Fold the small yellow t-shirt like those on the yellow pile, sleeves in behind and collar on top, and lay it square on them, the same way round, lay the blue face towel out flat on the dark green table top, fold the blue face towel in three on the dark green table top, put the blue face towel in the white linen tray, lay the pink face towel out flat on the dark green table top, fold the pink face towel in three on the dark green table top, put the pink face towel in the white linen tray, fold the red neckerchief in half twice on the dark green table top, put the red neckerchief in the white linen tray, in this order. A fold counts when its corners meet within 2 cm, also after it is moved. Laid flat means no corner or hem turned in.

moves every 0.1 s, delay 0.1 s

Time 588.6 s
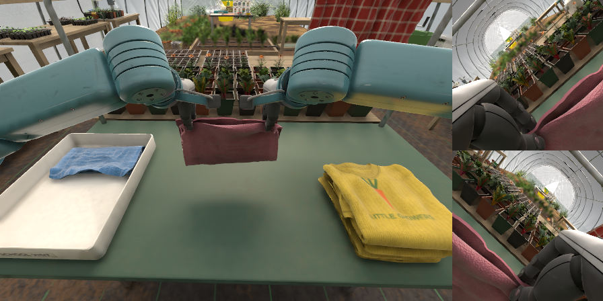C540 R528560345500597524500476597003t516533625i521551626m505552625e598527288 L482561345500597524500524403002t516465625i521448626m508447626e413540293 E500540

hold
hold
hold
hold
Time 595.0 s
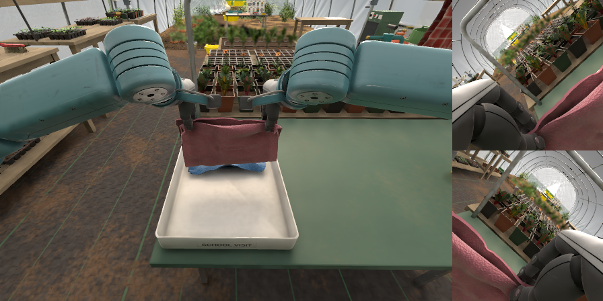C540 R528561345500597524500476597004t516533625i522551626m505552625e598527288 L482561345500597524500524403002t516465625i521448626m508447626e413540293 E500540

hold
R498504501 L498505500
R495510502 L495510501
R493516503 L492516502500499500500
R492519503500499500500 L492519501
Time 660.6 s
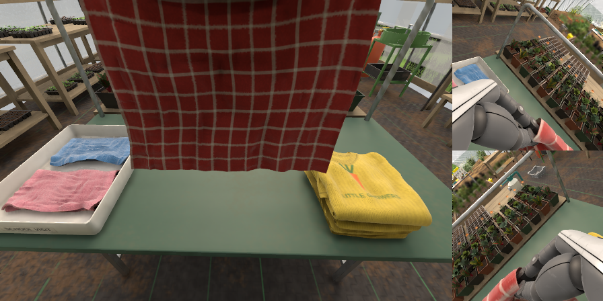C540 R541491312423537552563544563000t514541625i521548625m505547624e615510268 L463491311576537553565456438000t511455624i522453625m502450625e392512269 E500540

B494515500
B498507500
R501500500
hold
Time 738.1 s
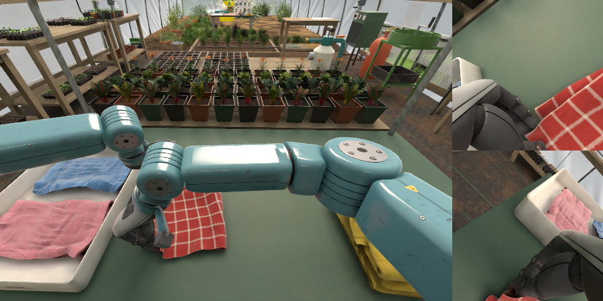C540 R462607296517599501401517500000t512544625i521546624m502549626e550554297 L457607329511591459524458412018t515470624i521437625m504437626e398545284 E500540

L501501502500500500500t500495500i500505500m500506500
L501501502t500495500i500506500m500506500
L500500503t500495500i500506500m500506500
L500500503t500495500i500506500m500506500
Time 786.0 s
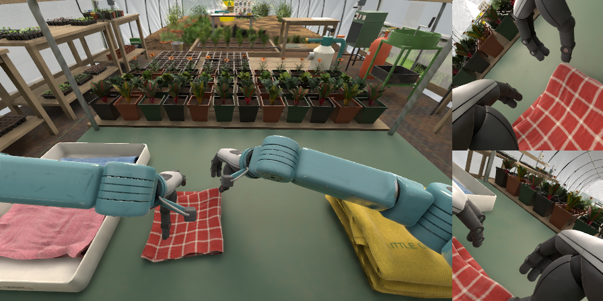C540 R498601335468595502466486593035t515521624i521572626m504572625e591570288 L472603316495600500495499400096t515524617i521383618m504384620e400545285 E500540

R500499500500501498500 L496492503500501499500t500497502i500514506m500513503
R500498500500501498500 L496493503500501499500t500496502i500512503m500512501
R499498500500501497500 L496493503501502499500t500494504i500508502m500511501
R499498500 L496494504t500493503i500509500m500513500
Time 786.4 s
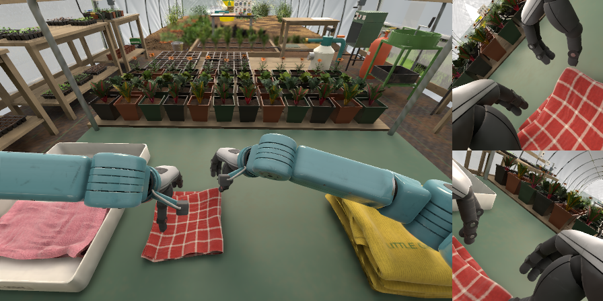C540 R498600335471596502467487593036t515521624i521572626m504572625e590569289 L470600318497600500492500400096t515518620i521399625m504399625e397544283 E500540

R499498500500501498500 L495494504501502499500t500489503i500512500m500512500
R499498500500501497500 L494495504500502499500t500488502m500512500
R499498500500501497500 L494496505500502499500t500488501i500511500m500512500
R499498500500500497500 L494498505501502499500t500487501i500512500m500512500
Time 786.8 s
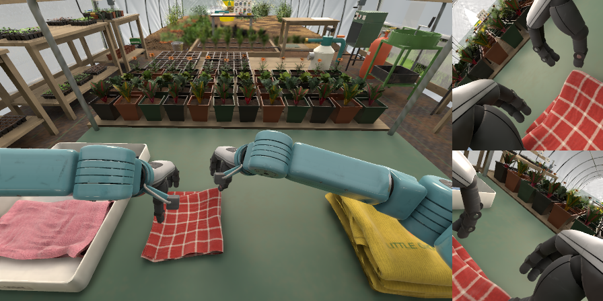C540 R498599335475597503467489594036t515521624i521572626m504572625e588568290 L468597319498600501490501401078t516506624i521412625m504414625e394543281 E500540

R499498500500500497500 L493499505501502500500t500487500i500512500m500505500
R498498499500501497500 L493500505500502500500t500487500i500505500m500505500
R497499499500501497500 L493500506500502500500t500489500i500505500m500503500
R498499500500500497500 L493501506500503499500t500488500
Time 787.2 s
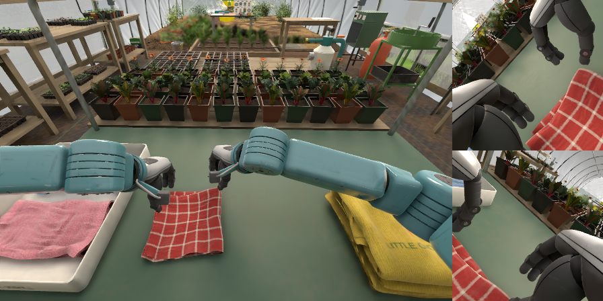C540 R497599335479598503468490594036t515521624i521572626m504572625e586566291 L465596322499600502487502401051t515491624i521425626m504424625e391543278 E500540

R498498500500500498500 L493501505t500497500i500504500
R497498500500501498500 L493500505500502500500t500488498i500510498m500505499
R497499500500501498500 L493500506501502500500t500497500i501500500m500501500
R498499500500500498500 L493500506t500494500i500502500m500502500
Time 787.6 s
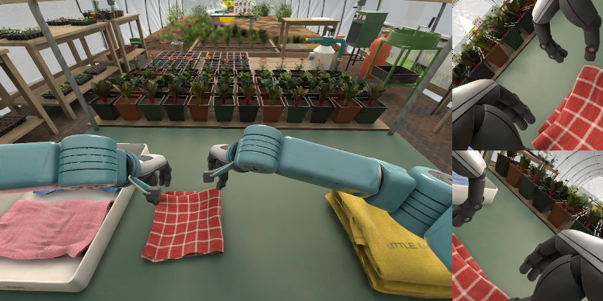C540 R496598335482598503468491594036t515521624i521572626m504572625e583565292 L462597324499600502483502401037t515481624i521430625m504428625e389543276 E500540

R498499499500500498500 L493500505500501500500t500502501i500495501m500498501
R497499499500500498500 L494500506500502500500
R497499499500501497500 L494500506500502499500
R498499499499501497500 L493500506500502499500t500501500m500499500
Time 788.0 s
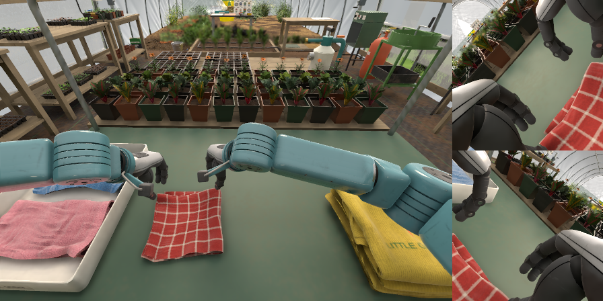C540 R495598335485599503468492594036t515521624i521572626m504572625e581564293 L460597326499600503481503402034t515478624i521429625m504428626e387543274 E500540

R498499500500500498500 L493500506501502500500e497496496
R497499500500500497500 L494500506501502500500
R497499499500501497500 L494500506500503500500
R498499499500501497500 L494501506500503499500
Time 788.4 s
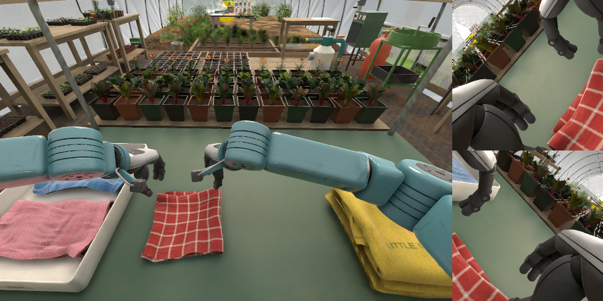C540 R495597335490599503469494595036t515521624i521572626m504572625e579563294 L457597329500600504478504403036t515479624i521428626m504428626e385542272 E500540

R498500499500501497500 L496502506500502499500
R498500499500501497500 L496504506500502500500
L496506506
R499500500500500498500 L497507505500501500500
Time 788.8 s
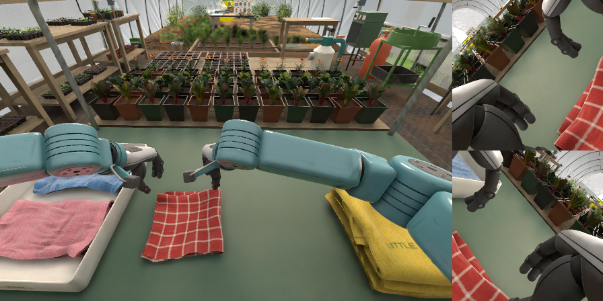C540 R494597334494600503470495595036t515521624i521572626m504572625e576562295 L455597332501600503474503403036t515479624i521428626m504427626e384542270 E500540

R499500500500500498500 L498507504500502500500
R499500500500501498500 L498508503
R499501499500501498500 L499508502500501500500
L499507502
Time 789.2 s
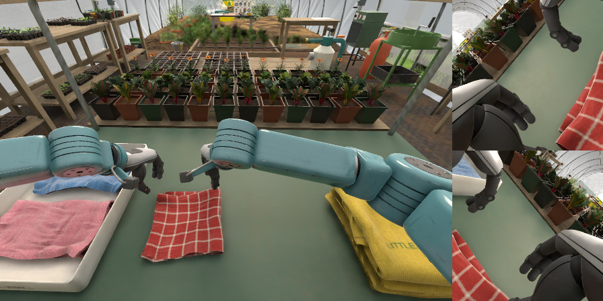C540 R494597334497600503470496595036t515521624i521572626m504572625e574561296 L454601334501600503472503404036t515479624i521428626m504427626e384544270 E500540

R500500500500500499500 L500505501500501500500
R500500500500500499500 L500504501
hold
R500500500
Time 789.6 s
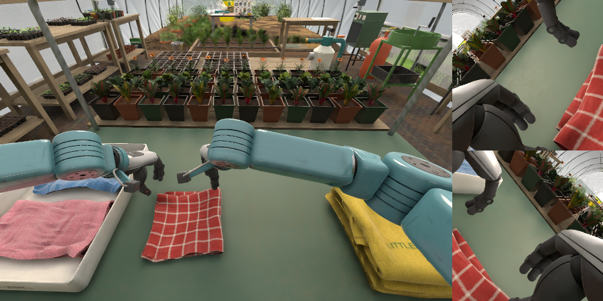C540 R494597334499600503471497596036t515521624i521572626m504572625e573561296 L454603334501600503471503404036t515479624i521428626m504427626e384545271 E500540

hold
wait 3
R500499499
hold
hold
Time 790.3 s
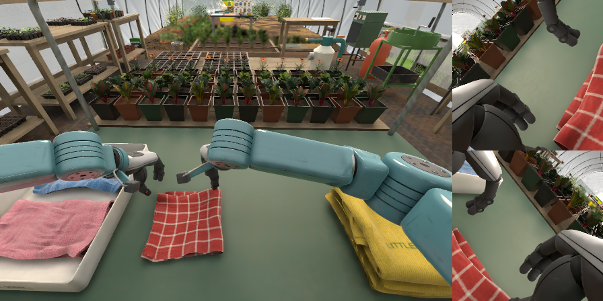C540 R494597334499600503471497596036t515521624i521572626m504572625e573561296 L453603334501600503471503404036t515479624i521428626m504427626e384545270 E500540

hold
L500501500
L500502500
L500504500
L501505500
L501505500
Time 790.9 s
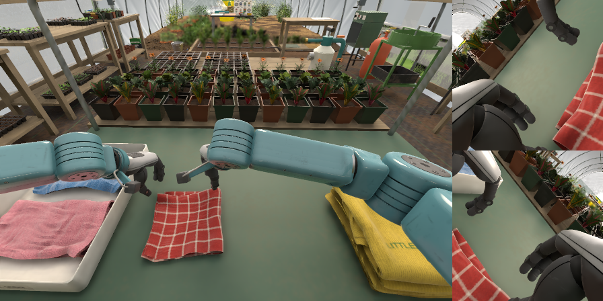C540 R494597334499600503471497596036t515521624i521572626m504572625e573561296 L453604334501600503471503404036t515479624i521428626m504427626e384545271 E500540

L501505500
L501506500
L501505500
L502504500
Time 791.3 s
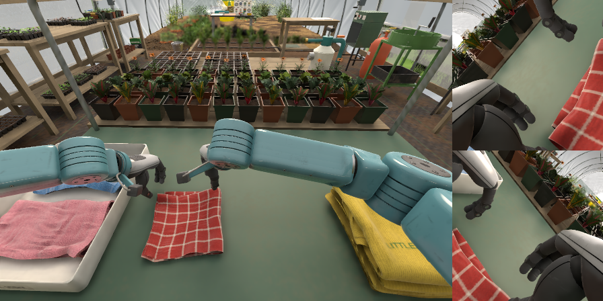C540 R494597334499600503471497596036t515521624i521572626m504572625e573561296 L454606334501600503471503404036t515479624i521428626m504427626e385547271 E500540

L503503501
L504502501
L505501501
L505501501
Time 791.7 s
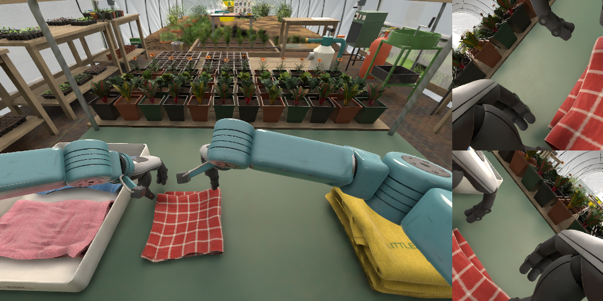C540 R494597334499600503471497596036t515521624i521572626m504572625e573561296 L455608334501600503471503404036t515479624i521428626m504427626e385547272 E500540

L505501501
L505500502
L504500502
L503500501
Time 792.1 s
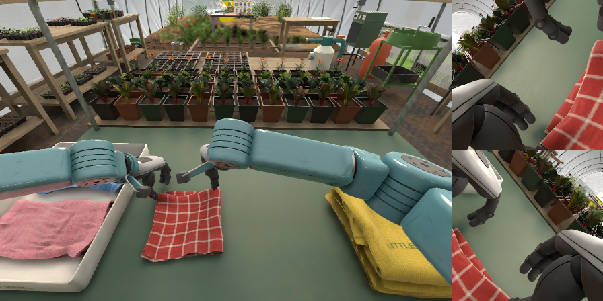C540 R494597334499600503471497596036t515521624i521572626m504572625e573561296 L457608335501600503471503404036t515479624i521428626m504427626e387548274 E500540

L502500501
hold
hold
hold
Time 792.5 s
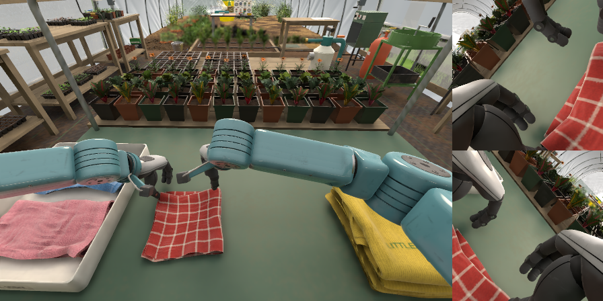C540 R494597334499600503471497596036t515521624i521572626m504572625e573561296 L458608336501600503471503404036t515479624i521428626m504427626e388548274 E500540

L497499499
L495497498501500500500
L496492497
L498489497
L501488497
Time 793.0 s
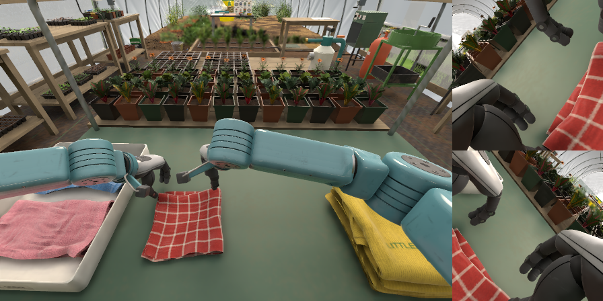C540 R494597334499600503471497596036t515521624i521572626m504572625e573561296 L457606335501600504471504404036t515479624i521428626m504427626e386547273 E500540

L502488497
L506489497e502492503
L510491497
L512494497
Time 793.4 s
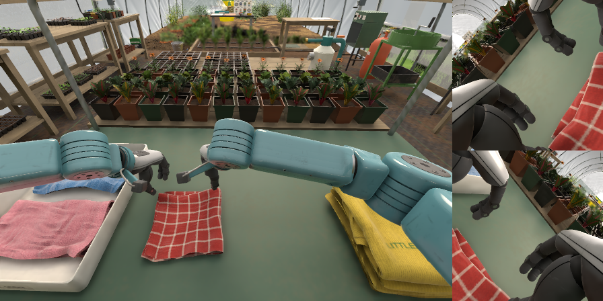C540 R494597334499600503471497596036t515521624i521572626m504572625e573561296 L458601333501600504471504404036t515479624i521428626m504427626e386545273 E500540

L512496497
R500500500 L511498497
L511499497
L509500498
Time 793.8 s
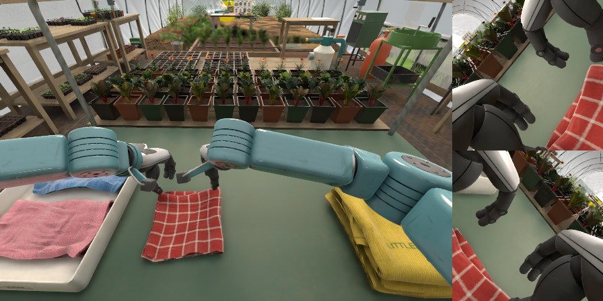C540 R494597334499600503471497596036t515521624i521572626m504572625e573561296 L463599332501600504471504404036t515479624i521428626m504427626e389544276 E500540

L507500498
hold
hold
hold
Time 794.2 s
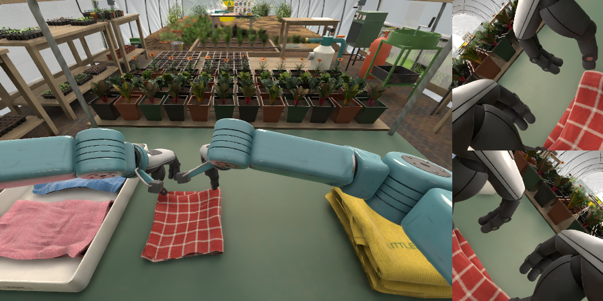C540 R494597334499600503471497596036t515521624i521572626m504572625e573561296 L466599331501600504471504404036t515479624i521428626m504427626e390544277 E500540

R500502500 L500502500
R500505500 L500504500499500500500
R500507500499501499500 L499506500
R500508500 L499507500498500500500
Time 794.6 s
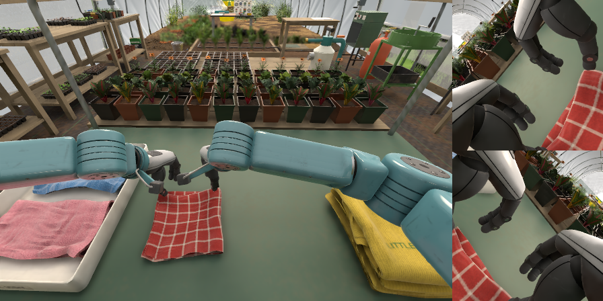C540 R494598334499600503471497596036t515521624i521572626m504572625e573561296 L466600331501600503471503404036t515479624i521428626m504427626e391544278 E500540

R499509500499500500500 L499508500
R499510500499500500500 L500508500498499501500
R500509500498501499500 L500508500
R500509500e498500500 L500507500498499501500
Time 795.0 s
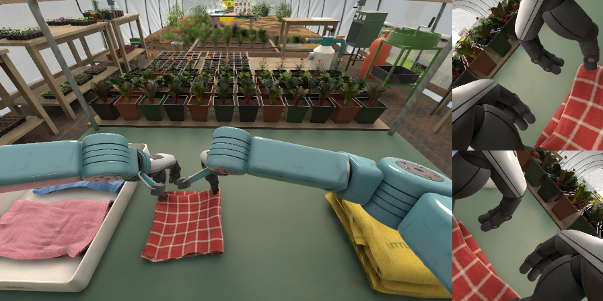C540 R493602334500600501472499596036t515521624i521572626m504572625e573563295 L465604331500600501472501404036t515479624i521428626m504427626e391546278 E500540

R500510500 L499507500
R500509500 L500507500
R500509500 L500507500
R500508500 L500506501
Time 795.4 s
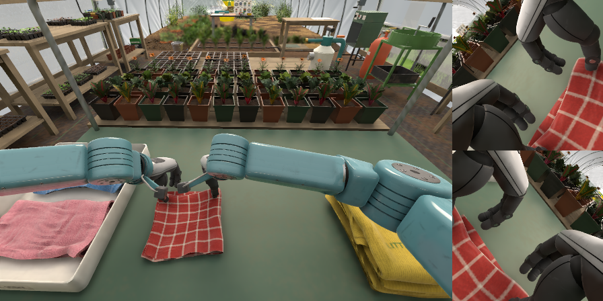C540 R493606334500600500472500596036t515521624i521572626m504572625e572564295 L465607331500600499472499404036t515479624i521428626m504427626e392547279 E500540

R500506500 L500505500
R500504500 L500503500
hold
hold
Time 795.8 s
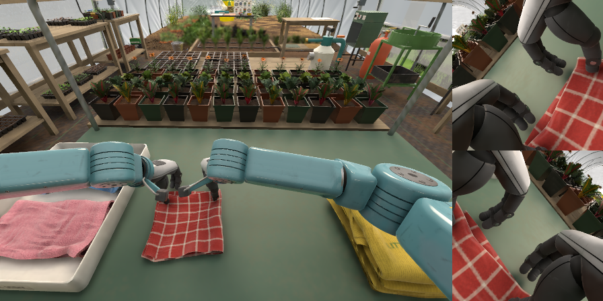C540 R493608334500600500472500596036t515521624i521572626m504572625e572566295 L465609331500600499472499404036t515479624i521428626m504427626e392548279 E500540

L500500500
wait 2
R500502500 L500502500
R500503500 L500503500
R500503500 L500503500
R500503500 L500503500
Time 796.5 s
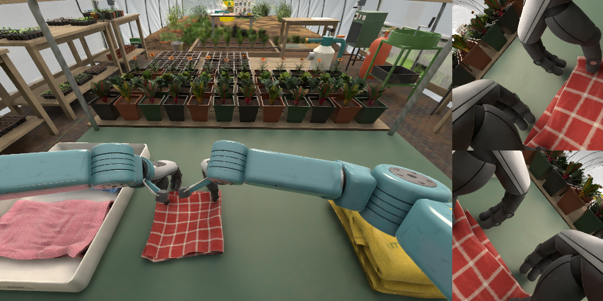C540 R493609334500600500472500596036t515521624i521572626m504572625e572566294 L465609331500600499472499404036t515479624i521428626m504427626e392549279 E500540

R500504500 L500503500
L500504500
R501504500499500500500
hold
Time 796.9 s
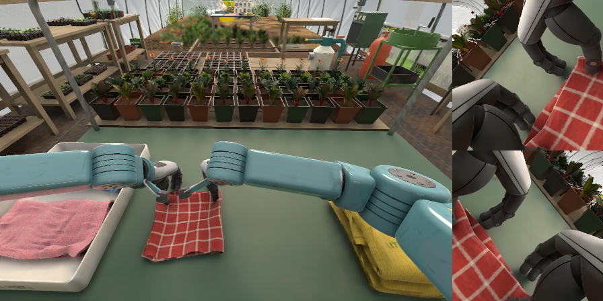C540 R493610334500600500472500596035t515521624i521572626m504572625e572566295 L465610332500600499472499404036t515479624i521428626m504427626e392549279 E500540

hold
Rt500503500i500496500m500497500 Lt500497500i500503500m500503500
R501503500t500505500i500494500m500495500 L499503499t500495500i500506500m500506500
R501503499i500494500 L499503498
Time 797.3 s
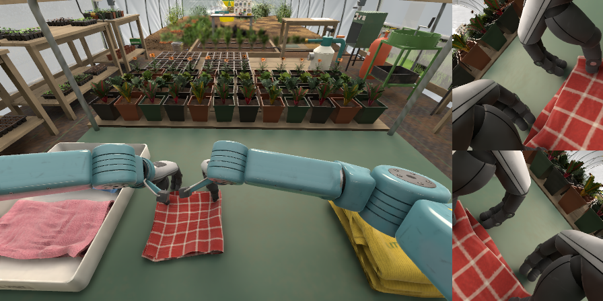C540 R493610334500600499472501596033t515522624i521570626m504571625e572566295 L465610331500600499472499404034t515478624i521429626m504429626e392549279 E500540

R501503498t500505500i500494500m500495500 L498503498t500495500i500506500m500506500
R501503498t500505500i500494500m500495500 L498503498t500495500i500506500m500506500
R502503498i500494500m500495500 L498503498i500506500m500506500
R502503498t500505500i500494500m500495500 L499503497t500495500i500506500m500506500
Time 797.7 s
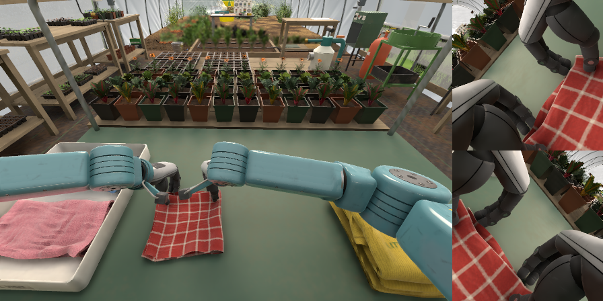C540 R494610333500600499472501596021t515527624i521562626m504564625e572567295 L465610330500600499472499404022t515474624i521437626m504437626e392549278 E500540

R501503498499501499500t500505500i500493500m500495500 L499503497499500500500t500495500i500506500m500506500
R501503497t500505500i500493499m500495500 L499503497t500495500i500507500m500506500
R501503497t500505500i500492499m500494500 L498503497499500500500t500495500i500507499m500506499
R502503497499500500500t500506500i499492499m500494499 L498503496t500494500i500508499m500506499
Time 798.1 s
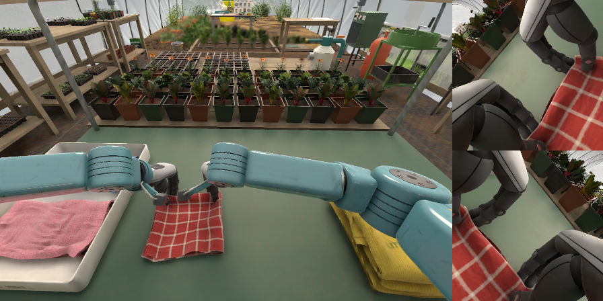C540 R494610331501600498473502596013t515530625i522557626m504560626e573567294 L465610329500600498472498404012t515470625i521443626m504443626e391549278 E500540

R502503497t500507500i499492499m500493499 L498503497498500501500t500494500i500508499m500506500
R502504497498500499500t500505500i499491498m500492499 L498503497t500494500i500508499m500506500
R502504497497500499500t500505499i500495499m500498499 L498503497498500501500t499493499i500503499m500507499
R502504497497500498500t501517495i499489496m500494497 L498504496497500501500t499495499i500503499m500504499
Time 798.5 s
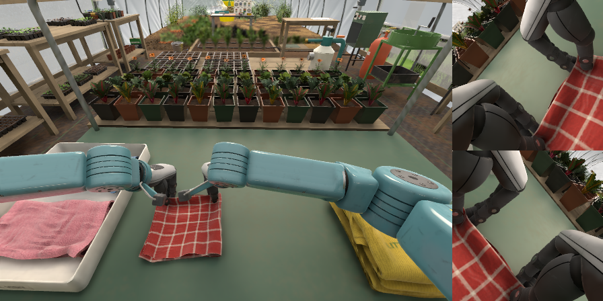C540 R494609330501600496473504596006t515532626i521551626m504555626e573567294 L464609328499600497472496404004t516466626i522447626m504448627e391549278 E500540

R502503498497500498500t502529489i498482492m500491495 L498504497496500501500t501484495i499512496m500506497
R502503499497500499500t504536483i497478488m500488494 L498503498496500501500t502472489i497520491m501509494
R502503500497500499500 L498503499497500502500t503465483i496525488m501512493
R503503500497500499500t504533484 L498503499497500502500t503465483
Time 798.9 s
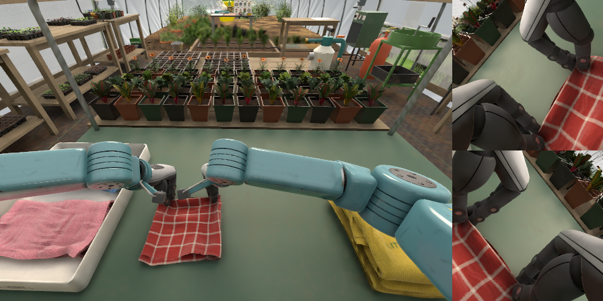C540 R494610329502600492472508596000t515538624i521549625m503552624e572566294 L464610327499600492472492404000t516464625i523450626m505450626e391548278 E500540

L498504499
Ri497477488 Lm502511494
Li496524487
R502503501500501499500
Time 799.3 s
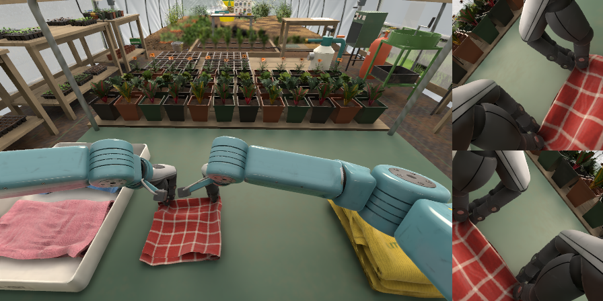C540 R494610329503599490472510595000t515539624i521549625m503550624e572566295 L464610327498600490472490404000t516463625i522450626m504452625e392548279 E500540

Rm502492496
Li496525487
hold
hold
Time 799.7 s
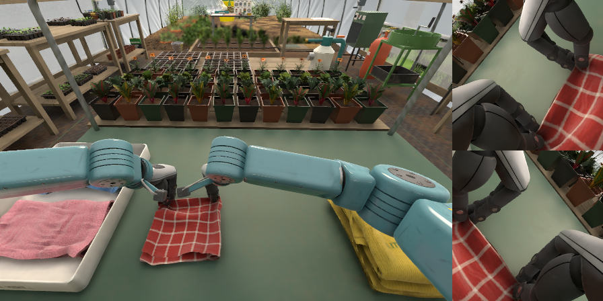C540 R494610329503600490473510596000t515539624i521549625m504551624e572566295 L464610327498600490472490404000t516463625i522449626m505452625e392548279 E500540

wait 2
R502500501497500499500 L498500500497499501500
R502496502495500498500 L498497501495499502500
R501490503494500498500 L499491502493500502500
R501485502493500498500 L499486502493500502500
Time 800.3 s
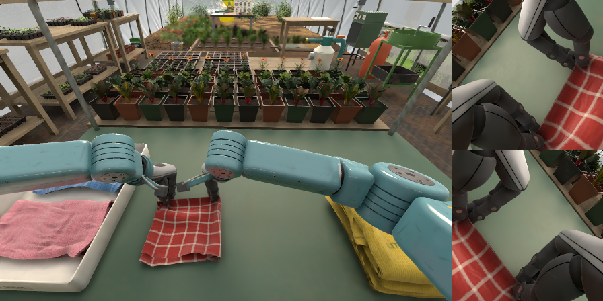C540 R495609329504599486473515595000t515539624i522549625m504550624e571565295 L464609327496599486473485405000t516463625i522449626m505452625e393547279 E500540

R501483502493500498500 L499484502493500502500
R501484502494500498500 L499484502494500502500
R501484502495500498500 L499484501495500502500
R501484501496500498500 L500484500495500502500
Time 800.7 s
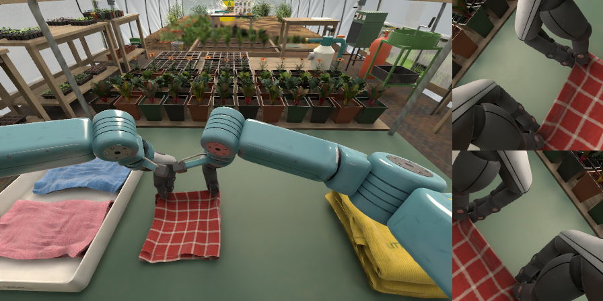C540 R494602329507597476473524593000t515539624i522549625m504550624e568561296 L464602327494597476473476407000t516463625i522449626m505452625e395543282 E500540

R501484501497500499500 L499484500
R501484500 L499484499
R501484498 L499484498
R501484497 L499484497
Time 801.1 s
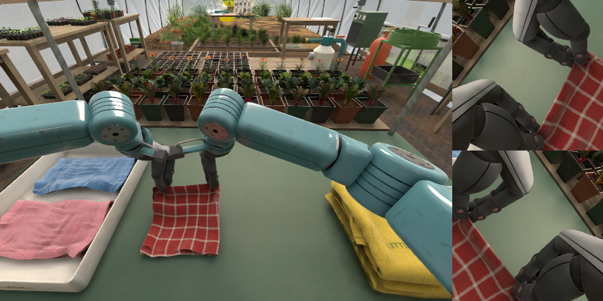C540 R495595329508596473473528592000t515539624i522549625m504550624e566557297 L464595327493596473474472408000t516463625i522449626m505452625e396540283 E500540

R501485497 L499485497
R501486497 L499487497
R501489498 L499490497e500491499
R501492499 L499492498
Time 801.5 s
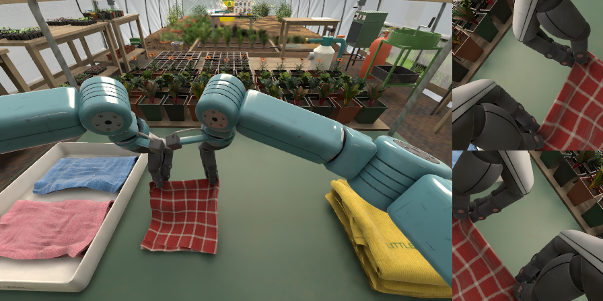C540 R495589328508596473473528592000t515539624i522549625m504550624e566554298 L464589326493596473474472408000t516463625i522449626m505452625e396537282 E500540

hold
hold
hold
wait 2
R500495499501500500500 L499495498501500500500
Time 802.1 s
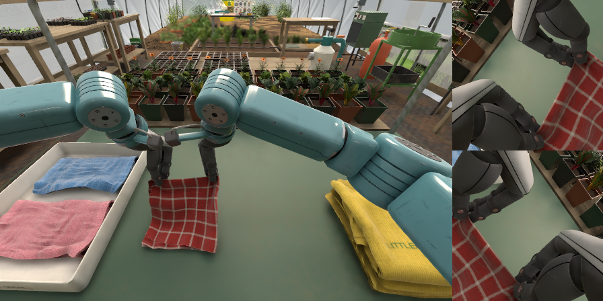C540 R495588328508596473473528592000t515539624i522549625m504550624e566553298 L464588325493596473474472408000t516463625i522449626m505452625e396535282 E500540

R500489497503500500500e503491501 L499489497502500500500
R500484495504500501500e505483502 L499484495503501499500
R500481494504499501500e507480501 L500481494504501499500
R500479493504499501500e506483501 L500479493505501499500
